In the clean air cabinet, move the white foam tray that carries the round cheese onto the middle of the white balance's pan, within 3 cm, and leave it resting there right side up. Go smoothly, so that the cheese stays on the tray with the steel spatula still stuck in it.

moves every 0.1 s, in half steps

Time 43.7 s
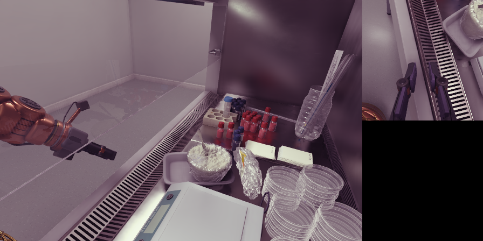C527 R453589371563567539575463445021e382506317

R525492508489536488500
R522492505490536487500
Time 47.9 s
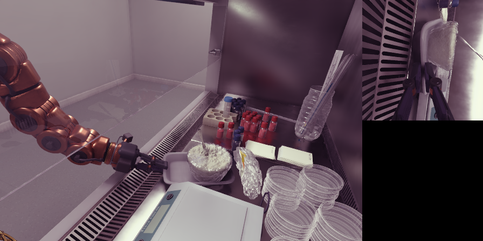C527 R492601373594534507534406502006e408525363

hold
hold
R498500506500504500500
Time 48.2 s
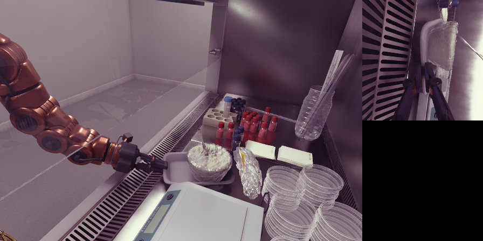C527 R492601373594534507534406502006e408525363

R495500512500508500500
R489498519500514500500
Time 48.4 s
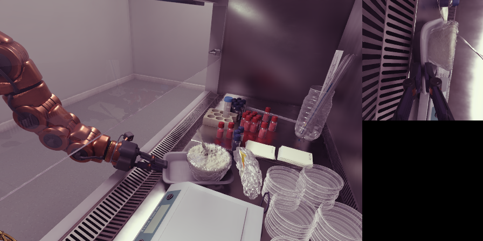C527 R491601374594535504535406502006e408525366

R484498528501520498500e473504576
R481498536500526497500
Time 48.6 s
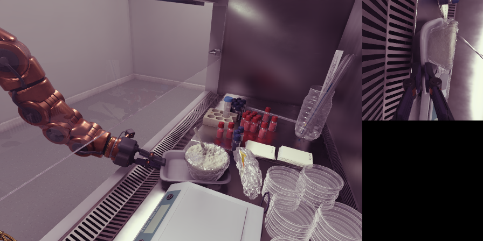C527 R490601378594534495534406498006e405525373

R479498540498530499500
R475498542500530500500
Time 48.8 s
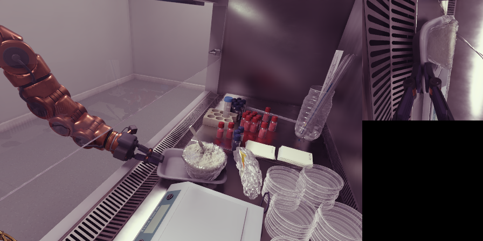C527 R488601382593534485534406495004e402526383

R474498544500530500500
R475498539501528498500
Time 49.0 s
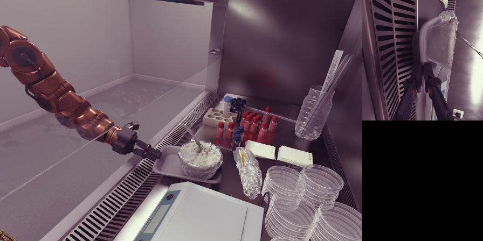C527 R485600386591534475533406491004e400527391

R477502533500524500500
R482500524500518500500
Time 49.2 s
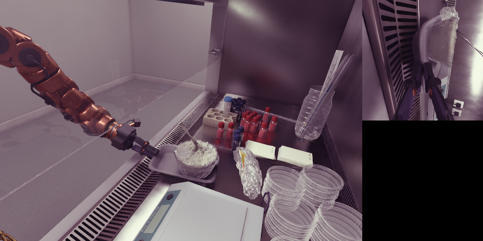C527 R483601390588534467532406488004e399528396

R487500518500510500500
R491498508501504498500
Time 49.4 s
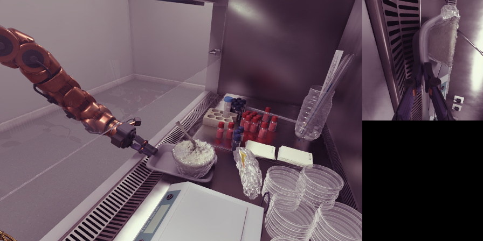C527 R482601391587534464532406488004e399529398

R495498503501502498527
hold
